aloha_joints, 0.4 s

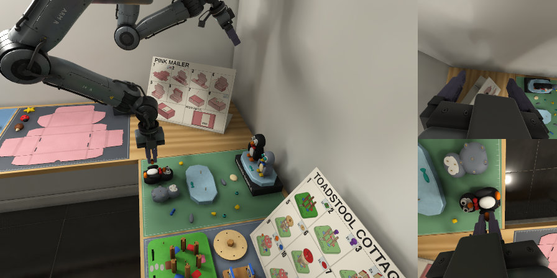R joints -50 6 -27 105 28 -54 80, 44 -139 859, 0 0 -100, -99 -16 0, 11. L joints -17 0 0 139 4 -87 -4, 410 252 1180, 56 0 -83, 0 -100 0, 94. Torso joints 682. Base. Camera 107 -920 1514, 15 79 -59, 99 -15 5
[-0.305, -0.008, 0.003, 2.421, 0.068, -1.520, -0.074, 1.00, -0.876, 0.112, -0.470, 1.841, 0.495, -0.938, 1.392, 0.11, 0.682, 0.000, 0.000, 0.000]

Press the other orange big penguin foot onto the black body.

[-0.305, -0.006, 0.002, 2.421, 0.068, -1.520, -0.072, 1.00, -0.952, 0.117, -0.410, 1.842, 0.414, -0.870, 1.458, 0.00, 0.682, 0.000, 0.000, 0.000]
